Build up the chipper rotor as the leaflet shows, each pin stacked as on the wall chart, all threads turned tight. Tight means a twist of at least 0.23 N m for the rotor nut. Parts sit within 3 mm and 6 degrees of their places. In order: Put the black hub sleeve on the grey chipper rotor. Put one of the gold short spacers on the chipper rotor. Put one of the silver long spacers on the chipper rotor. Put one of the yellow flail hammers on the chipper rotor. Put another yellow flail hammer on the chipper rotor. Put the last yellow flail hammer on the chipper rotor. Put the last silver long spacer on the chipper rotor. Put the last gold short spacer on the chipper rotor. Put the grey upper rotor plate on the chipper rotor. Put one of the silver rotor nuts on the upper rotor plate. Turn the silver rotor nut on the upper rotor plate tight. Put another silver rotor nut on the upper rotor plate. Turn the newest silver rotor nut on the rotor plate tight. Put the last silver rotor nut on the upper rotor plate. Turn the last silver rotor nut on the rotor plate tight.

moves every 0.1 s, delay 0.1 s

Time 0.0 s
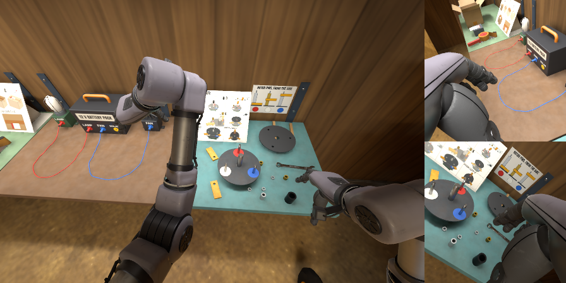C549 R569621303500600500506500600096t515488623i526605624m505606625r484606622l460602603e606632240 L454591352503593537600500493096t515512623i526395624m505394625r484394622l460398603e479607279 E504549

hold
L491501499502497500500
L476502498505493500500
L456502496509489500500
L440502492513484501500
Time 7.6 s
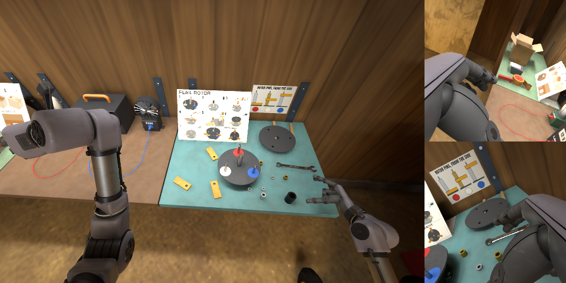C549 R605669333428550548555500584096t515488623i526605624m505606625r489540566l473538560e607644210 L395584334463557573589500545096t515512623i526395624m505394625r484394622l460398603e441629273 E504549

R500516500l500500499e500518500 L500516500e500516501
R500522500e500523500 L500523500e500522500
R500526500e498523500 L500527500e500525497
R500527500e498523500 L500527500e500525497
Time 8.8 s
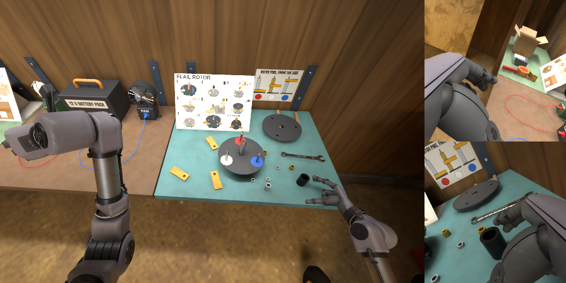C549 R604669333428550548555500583096t515488623i526605624m505606625r489540566l473538559e607644210 L395584334463557573589500545096t515512623i526395624m505394625r484394622l460398603e441629273 E504549

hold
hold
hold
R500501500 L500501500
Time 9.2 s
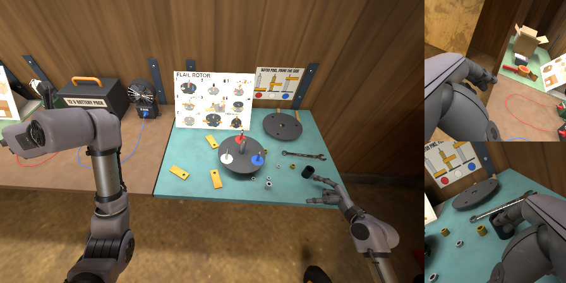C549 R604668333428550548555500584096t515488623i526605624m505606625r489540566l473538559e607644209 L395583334463557573589500545096t515512623i526395624m505394625r484394622l460398603e441628273 E504549

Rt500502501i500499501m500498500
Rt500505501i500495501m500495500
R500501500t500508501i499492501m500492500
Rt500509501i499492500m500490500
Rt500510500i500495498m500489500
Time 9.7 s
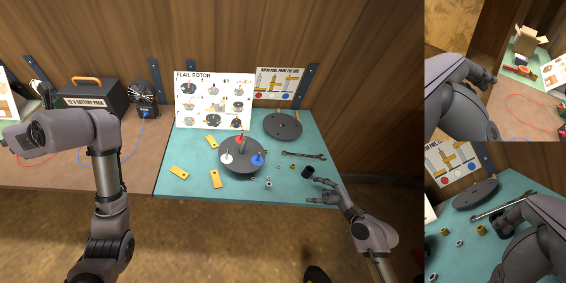C549 R604669333428550548555500584088t515495624i525596627m505600625r489540566l473538559e607644210 L395584334463557573589500545096t515512623i526395624m505394625r484394622l460398603e441628273 E504549

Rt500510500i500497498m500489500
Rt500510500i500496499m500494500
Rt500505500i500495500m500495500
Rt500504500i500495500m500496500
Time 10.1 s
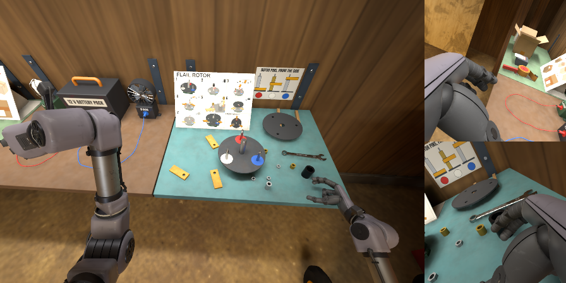C549 R604669333428550548555500584067t515507625i524590625m505588625r489540566l473538559e607644210 L395584334463557573589500545096t515512623i526395624m505394625r484394622l460398603e441628273 E504549

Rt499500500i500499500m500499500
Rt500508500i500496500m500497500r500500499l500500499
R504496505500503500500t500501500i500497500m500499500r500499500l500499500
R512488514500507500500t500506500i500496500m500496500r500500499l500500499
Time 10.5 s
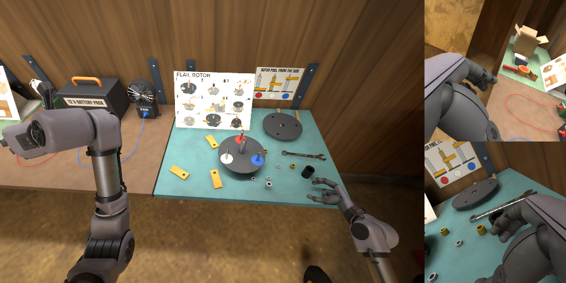C549 R605668334429550549556500583057t515512625i524585625m505584625r489540566l473537559e606644210 L395584334463557573589500545096t515512623i526395624m505394625r484394622l460398603e441628273 E504549

R519479524501511500500t500497500i500499500m500501500r500500501l500500501
R525473532501514501500m500501500
R526472532501514501500i500501500
R522476527501512501500
